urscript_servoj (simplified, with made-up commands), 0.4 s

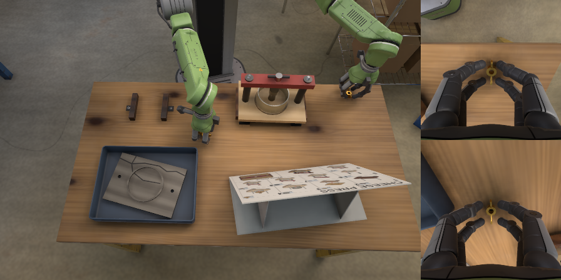R joints -3 22 32 30 149 101 2, 601 -170 845, 0 0 -100, -86 51 0, 24, tips 18 -21 146, 18 20 145, -18 20 145, -18 -20 145. L joints 24 25 21 41 147 105 17, 556 409 842, 0 -1 -100, 27 96 -1, 17, tips 18 17 147, 18 -17 147, -18 -16 147, -18 17 147. Torso joints 806. Base. Camera 1066 -238 1790, -41 8 -91, 22 98 -2
right: servoj([-0.0521, 0.3874, 0.5530, 0.5220, 2.5966, 1.7623, 0.0399])
right: rq_move(206)
right: set_thumb([0.018, -0.021, 0.146])
right: set_index([0.018, 0.020, 0.145])
right: set_middle([-0.018, 0.020, 0.145])
right: set_ring([-0.018, -0.020, 0.145])
left: servoj([0.4245, 0.4332, 0.3655, 0.7154, 2.5723, 1.8348, 0.2936])
left: rq_move(220)
left: set_thumb([0.018, 0.017, 0.147])
left: set_index([0.018, -0.017, 0.147])
left: set_middle([-0.018, -0.016, 0.147])
left: set_ring([-0.018, 0.017, 0.147])
set_torso([0.806])
set_base([0.000, 0.000, 0.0000])

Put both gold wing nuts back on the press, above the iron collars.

right: servoj([-0.0527, 0.3873, 0.5418, 0.5240, 2.6037, 1.7456, 0.0480])
right: rq_move(205)
right: set_thumb([0.018, -0.021, 0.147])
right: set_index([0.018, 0.021, 0.147])
right: set_middle([-0.018, 0.022, 0.147])
right: set_ring([-0.018, -0.022, 0.147])
left: servoj([0.4236, 0.4353, 0.3568, 0.7145, 2.5801, 1.8181, 0.3019])
left: rq_move(219)
left: set_middle([-0.018, -0.017, 0.147])
set_base([0.000, 0.000, 0.0001])
